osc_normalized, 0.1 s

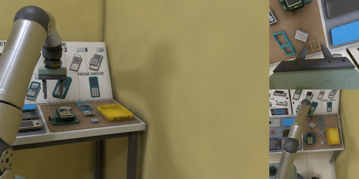R 268 567 53, 0 -1 -100, -98 21 0, 52. Camera 95 -636 369, 40 89 -23, 91 -40 5

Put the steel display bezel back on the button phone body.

[0.000, 0.021, -0.026, 0.004, 0.000, 0.081, 0.06]
